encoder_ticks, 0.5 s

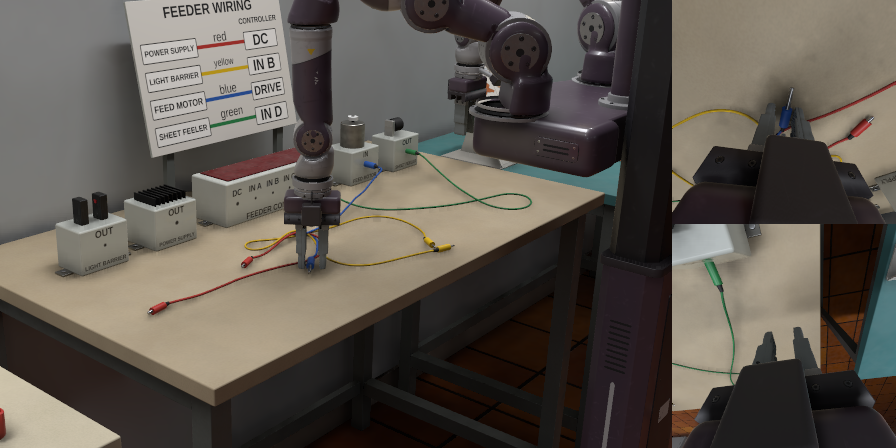R joints 19 38 28 86 1 28 -20, 454 -322 104, 0 0 -100, 1 -100 0, 28. L joints 39 63 -2 121 1 -2 88, 311 393 14, -1 0 -100, 79 62 -1, 26. Torso joints 819. Base. Camera -676 1542 613, 60 -73 -33, -77 -64 2
2264,2477,2372,3024,2057,2366,1819,28,2495,2769,2022,3422,2059,2030,3050,26,819,0,0,2048

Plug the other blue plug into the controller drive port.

2264,2479,2371,3021,2057,2368,1819,28,2479,2775,2026,3418,2061,2021,3068,26,819,0,0,2048
